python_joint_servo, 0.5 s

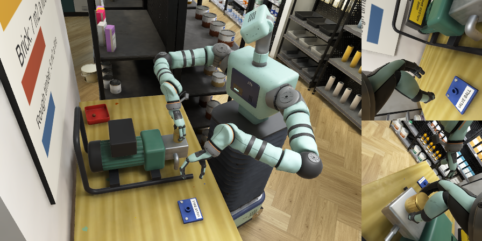R joints 86 41 -64 98 109 -72 13, 482 25 174, 1 -5 -100, 18 98 -4, 50, tips 13 8 105, 20 70 105, 6 70 105. L joints 61 70 -46 117 70 -83 53, 554 247 174, 24 30 -93, -88 46 -8, 49, tips 12 -8 104, 20 -70 105, 5 -70 105. Torso joints 224. Base. Camera 982 738 963, -45 -63 -63, -85 53 7
right.servo_j([1.503, 0.714, -1.122, 1.704, 1.904, -1.254, 0.218])
right.gripper.move(0.050)
right.move_thumb(0.013, 0.008, 0.105)
right.move_index(0.020, 0.070, 0.105)
right.move_middle(0.006, 0.070, 0.105)
left.servo_j([1.068, 1.215, -0.811, 2.045, 1.218, -1.453, 0.930])
left.gripper.move(0.049)
left.move_thumb(0.012, -0.008, 0.104)
left.move_index(0.020, -0.070, 0.105)
left.move_middle(0.005, -0.070, 0.105)
torso.move(0.224)
base.move(0.000, 0.000, 0.000)

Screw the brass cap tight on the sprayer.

right.servo_j([1.532, 0.490, -1.041, 1.259, 2.529, -1.826, -0.683])
right.gripper.move(0.040)
right.move_thumb(0.013, 0.013, 0.105)
right.move_index(0.020, 0.066, 0.105)
right.move_middle(0.006, 0.065, 0.105)
left.servo_j([1.068, 1.216, -0.811, 2.047, 1.218, -1.455, 0.933])
left.move_thumb(0.012, -0.009, 0.104)
